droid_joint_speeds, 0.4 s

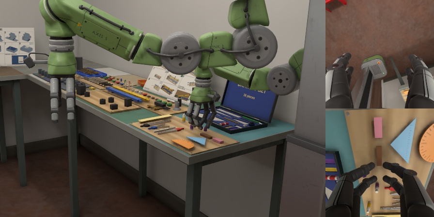R joints -20 2 29 72 134 129 61, 486 -53 40, 0 0 -100, -4 100 0, 16, tips 18 -18 146, 18 15 146, -18 15 146, -18 -14 146. L joints 54 -18 89 45 114 155 -143, 320 531 217, 0 0 -100, 92 -38 0, 126, tips 18 74 147, 18 -74 147, -18 -74 147, -18 74 147. Torso joints 772. Base. Camera -635 862 495, 80 -53 -26, -55 -84 3

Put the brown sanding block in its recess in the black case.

[0.00, 0.01, -0.02, -0.01, 0.02, -0.03, 0.02, 0.86, 0.000, 0.003, 0.001, 0.000, 0.003, 0.001, 0.000, 0.003, 0.001, 0.000, -0.003, 0.001, 0.00, 0.00, 0.00, 0.00, 0.00, 0.00, 0.00, 0.00, 0.000, 0.000, 0.000, 0.000, 0.000, 0.000, 0.000, 0.000, 0.000, 0.000, 0.000, 0.000, 0.000, 0.000, 0.000, 0.000]
